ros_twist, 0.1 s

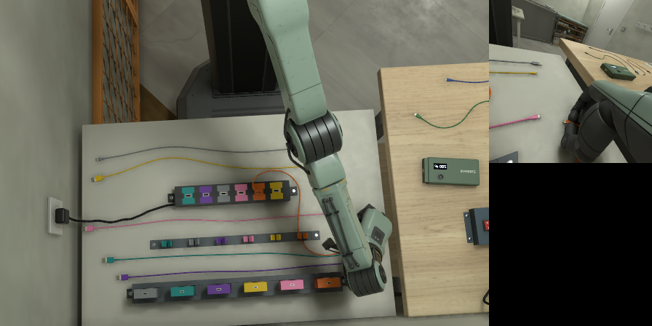R 511 243 847, -15 -16 -98, -74 67 0, 0, tips 23 42 128, 25 66 131, 8 53 90, -14 49 80. Base. Camera 619 -57 2269, -20 1 -98, 6 100 0

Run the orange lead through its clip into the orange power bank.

twist: {linear: {x: 0.000, y: 0.000, z: 0.000}, angular: {x: 0.00, y: 0.00, z: 0.00}}
gripper: {position: 0.000}
thumb: {thumb_x: 0.000, thumb_y: 0.030, thumb_z: -0.020}
index: {index_x: 0.000, index_y: -0.030, index_z: -0.020}
middle: {middle_x: 0.000, middle_y: -0.010, middle_z: -0.010}
ring: {ring_x: 0.000, ring_y: 0.000, ring_z: -0.020}
cmd_vel: {linear: {x: 0.000, y: 0.000}, angular: {z: 0.00}}
